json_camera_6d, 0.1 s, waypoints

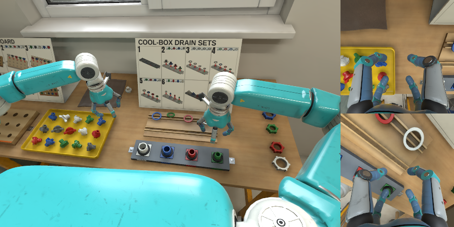R 160 64 649, 9 61 78, 96 16 -23, 60, tips 0 -37 123, 37 0 123, 0 37 123, -37 0 123. L -250 -16 738, 8 63 78, 80 -51 33, 61, tips 0 37 123, 37 0 123, 0 -38 123, -37 0 123. Base. Camera 630, -8 -62 -78
{"right": {"position": [0.160, 0.064, 0.649], "rotation": [0.267, -0.773, 0.576, 0.960, 0.161, -0.230], "gripper": 0.060, "thumb": [0.000, -0.037, 0.123], "index": [0.037, 0.000, 0.123], "middle": [0.000, 0.037, 0.123], "ring": [-0.037, 0.000, 0.123]}, "left": {"position": [-0.250, -0.016, 0.738], "rotation": [-0.597, -0.593, 0.540, 0.799, -0.506, 0.327], "gripper": 0.061, "thumb": [0.000, 0.037, 0.123], "index": [0.037, 0.000, 0.123], "middle": [0.000, -0.038, 0.123], "ring": [-0.037, 0.000, 0.123]}, "base": [0.000, 0.000, 0.000]}

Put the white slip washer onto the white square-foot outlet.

{"right": {"position": [0.152, 0.016, 0.699], "rotation": [-0.319, -0.729, 0.606, 0.944, -0.299, 0.138], "gripper": 0.059, "thumb": [0.000, -0.036, 0.123], "index": [0.037, 0.000, 0.123], "middle": [0.000, 0.037, 0.123], "ring": [-0.037, 0.000, 0.123]}, "left": {"position": [-0.250, -0.015, 0.737], "rotation": [-0.598, -0.597, 0.535, 0.799, -0.502, 0.332], "gripper": 0.062, "thumb": [0.000, 0.037, 0.123], "index": [0.037, 0.000, 0.123], "middle": [0.000, -0.037, 0.123], "ring": [-0.037, 0.000, 0.123]}, "base": [0.000, 0.000, -0.001]}
